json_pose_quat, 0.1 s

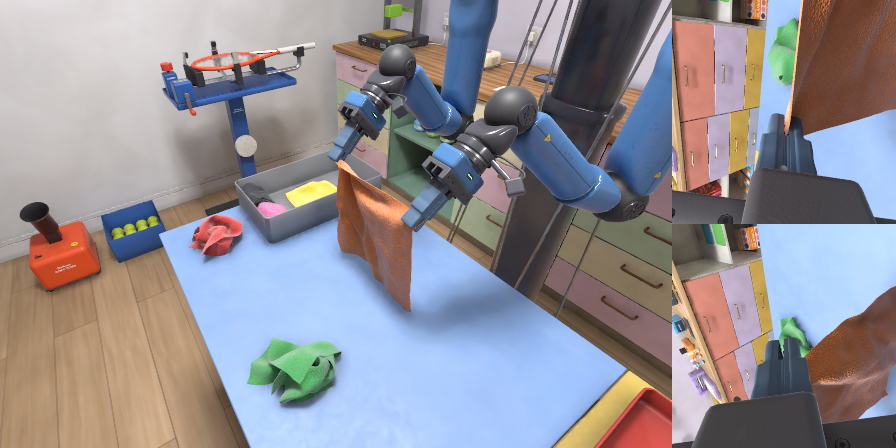R 476 -170 252, 75 8 -66, -65 -7 -75, 2. L 490 72 240, 75 -8 -66, -66 7 -75, 2. Base. Camera 850 402 607, -42 -66 -62, -83 56 -3
{"right": {"position": [0.476, -0.170, 0.252], "rotation": [0.308, -0.679, 0.607, -0.275], "gripper": 0.002}, "left": {"position": [0.490, 0.072, 0.240], "rotation": [0.276, -0.611, 0.676, -0.307], "gripper": 0.002}, "base": [0.000, 0.000, 0.000]}

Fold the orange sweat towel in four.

{"right": {"position": [0.481, -0.170, 0.239], "rotation": [0.286, -0.689, 0.614, -0.258], "gripper": 0.004}, "left": {"position": [0.495, 0.072, 0.227], "rotation": [0.260, -0.618, 0.684, -0.287], "gripper": 0.000}}
